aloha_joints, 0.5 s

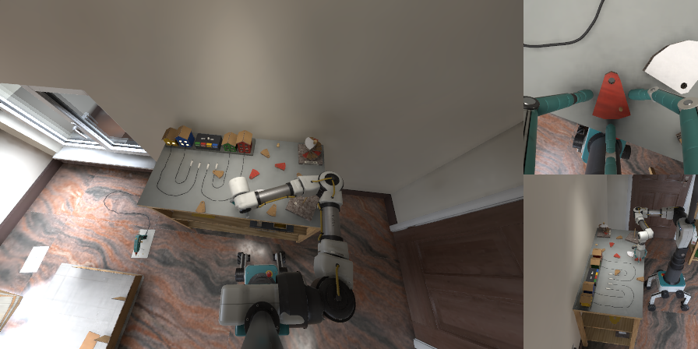R joints 90 17 -91 123 83 -92 -149, 428 83 13, 0 0 -100, -25 -97 0, 58, tips 0 -35 200, 31 18 200, -30 18 200. Torso joints 260. Base. Camera 145 -5 965, 46 -1 -89, -2 -100 0
[1.568, 0.295, -1.584, 2.149, 1.448, -1.598, -2.605, 0.33, 0.000, -0.035, 0.200, 0.031, 0.018, 0.200, -0.030, 0.018, 0.200, 0.260, 0.000, 0.000, 0.000]

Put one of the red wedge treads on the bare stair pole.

[1.566, 0.294, -1.586, 2.147, 1.445, -1.597, -2.606, 0.33, 0.000, -0.036, 0.200, 0.031, 0.017, 0.200, -0.030, 0.018, 0.200, 0.260, 0.000, 0.000, 0.000]
